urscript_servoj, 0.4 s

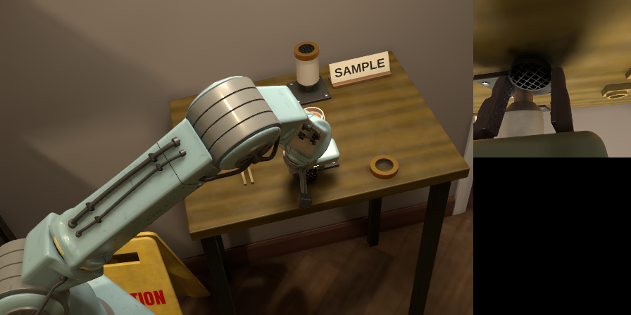R joints 41 54 35 103 -23 25 -64, 606 -95 24, 25 30 -92, -80 61 -2, 45. Torso joints 530. Camera -33 -602 922, 48 51 -71, 63 -77 -13
servoj([0.7128, 0.9435, 0.6148, 1.7899, -0.4079, 0.4328, -1.1199])
rq_move(95)
set_torso([0.530])

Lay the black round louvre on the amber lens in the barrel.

rq_move(124)
